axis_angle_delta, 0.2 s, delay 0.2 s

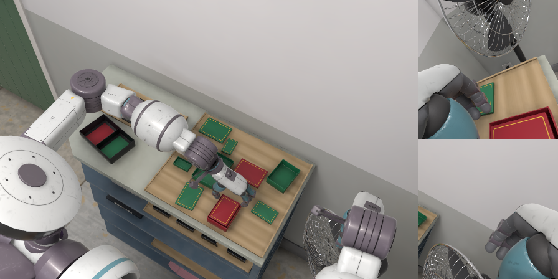R 565 -591 1317, 0 0 -100, 100 0 0, 76, tips 22 10 153, 30 107 155, 6 106 155. L 623 -223 945, 3 1 -100, -39 92 0, 77, tips 21 -9 153, 30 -106 155, 6 -107 155. Base. Camera 6 -549 2267, 47 33 -81, 61 -79 3

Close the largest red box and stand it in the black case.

right position: 0.0 0.0 0.0; gripper: 7.6; thumb: 0.0 0.0 0.0; index: 0.0 0.0 0.0; middle: 0.0 0.0 0.0
left position: 3.9 0.4 -0.2; rotation: 0.01 -0.04 1.00 17.0; thumb: 0.0 0.0 0.0; index: 0.0 0.1 0.0; middle: 0.0 0.0 0.0
base: 0.0 0.0 0.0
